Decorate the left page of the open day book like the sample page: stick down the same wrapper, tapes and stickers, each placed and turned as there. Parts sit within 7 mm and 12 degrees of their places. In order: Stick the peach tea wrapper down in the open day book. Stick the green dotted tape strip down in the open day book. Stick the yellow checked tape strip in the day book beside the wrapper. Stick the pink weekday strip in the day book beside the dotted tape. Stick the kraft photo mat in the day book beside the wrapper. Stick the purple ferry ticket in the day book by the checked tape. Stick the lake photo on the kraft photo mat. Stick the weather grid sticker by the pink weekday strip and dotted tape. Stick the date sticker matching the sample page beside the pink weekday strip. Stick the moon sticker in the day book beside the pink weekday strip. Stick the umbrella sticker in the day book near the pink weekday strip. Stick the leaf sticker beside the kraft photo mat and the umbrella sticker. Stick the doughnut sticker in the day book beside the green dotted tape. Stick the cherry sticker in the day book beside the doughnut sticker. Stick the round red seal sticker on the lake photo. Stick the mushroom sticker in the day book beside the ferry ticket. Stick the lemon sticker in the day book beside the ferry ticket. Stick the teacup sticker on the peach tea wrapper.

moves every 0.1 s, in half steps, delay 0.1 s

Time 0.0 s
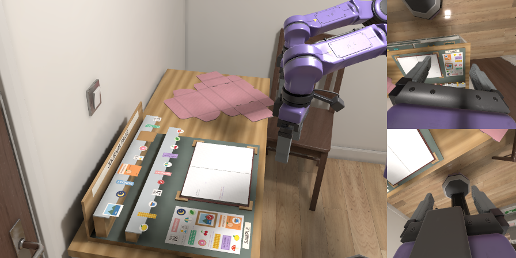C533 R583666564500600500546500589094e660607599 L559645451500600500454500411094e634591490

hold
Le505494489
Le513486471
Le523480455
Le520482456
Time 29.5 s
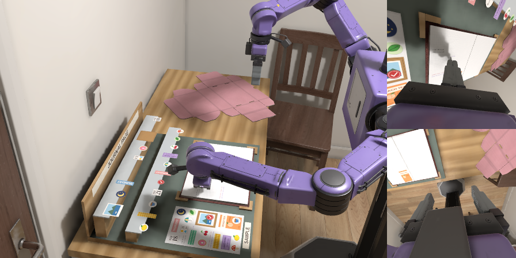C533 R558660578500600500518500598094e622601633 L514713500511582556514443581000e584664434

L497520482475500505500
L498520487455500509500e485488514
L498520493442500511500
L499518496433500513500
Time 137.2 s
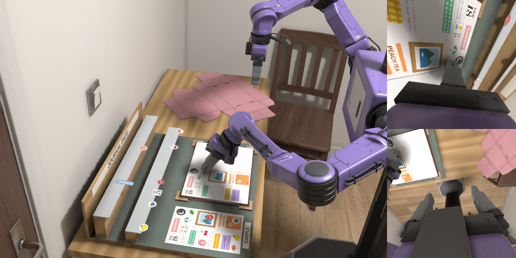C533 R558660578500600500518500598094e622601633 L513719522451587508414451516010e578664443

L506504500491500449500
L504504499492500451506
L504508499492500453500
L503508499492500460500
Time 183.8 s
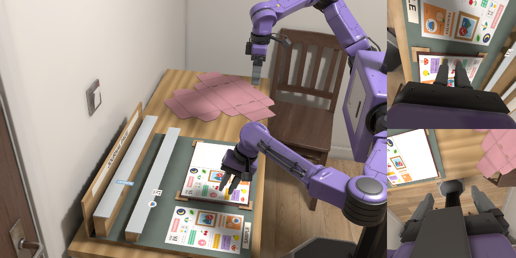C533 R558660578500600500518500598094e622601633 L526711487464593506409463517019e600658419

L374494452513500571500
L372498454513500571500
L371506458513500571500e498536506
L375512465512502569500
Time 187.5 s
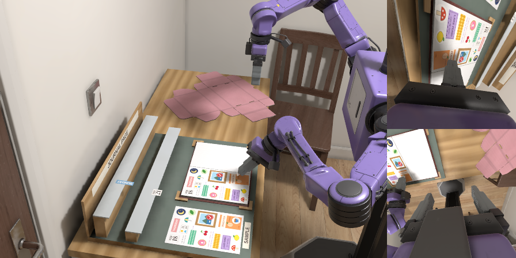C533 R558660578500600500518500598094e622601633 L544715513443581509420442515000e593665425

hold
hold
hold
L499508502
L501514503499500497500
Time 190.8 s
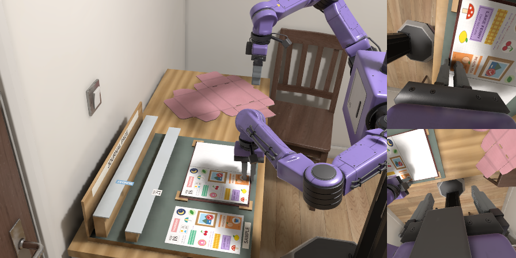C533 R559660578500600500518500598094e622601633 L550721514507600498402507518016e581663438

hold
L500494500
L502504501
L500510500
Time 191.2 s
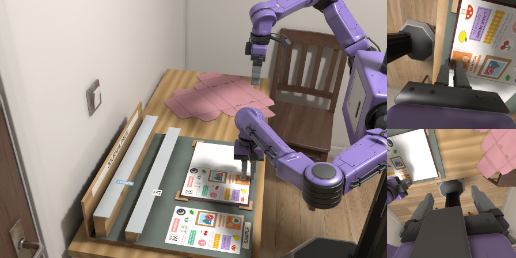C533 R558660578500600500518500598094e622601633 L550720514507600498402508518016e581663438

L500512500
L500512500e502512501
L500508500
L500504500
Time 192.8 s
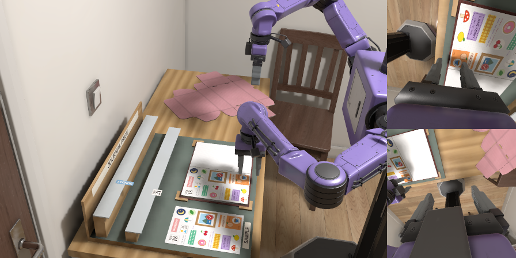C533 R558660578500600500518500598094e622601633 L550713512504600499402504518056e582660436

L487404429504500520500
L484414417502500520500
L483424413503500518500
L485440426502500513500
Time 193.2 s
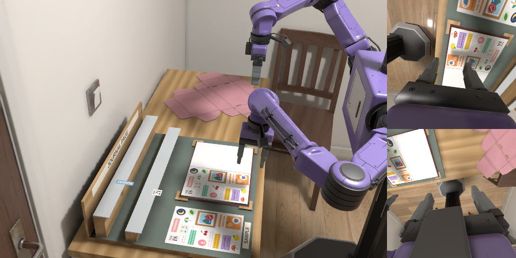C533 R558660578500600500518500598094e622601633 L548695501491600501402491518060e591653426

L488460446501500511500
L492480470500500506500
hold
hold
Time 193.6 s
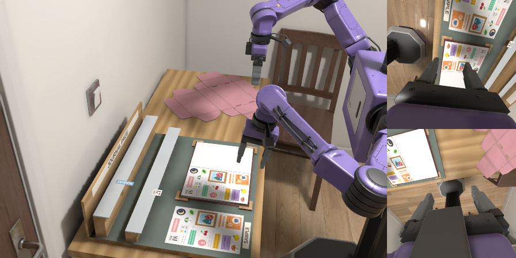C533 R558660578500600500518500598094e622601633 L545687490483599502403483518060e599651420

hold
hold
hold
hold
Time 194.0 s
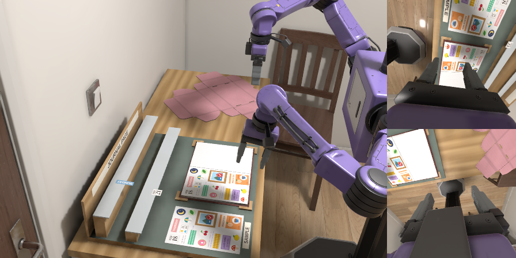C533 R558660578500600500518500598094e622601633 L545687490483599502403483518060e600650420

hold
hold
hold
hold
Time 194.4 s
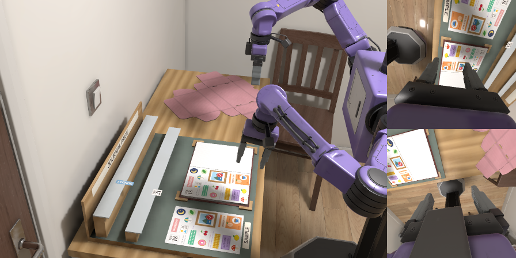C533 R558660578500600500518500598094e622601633 L545687490483599502403483518060e599650420

done
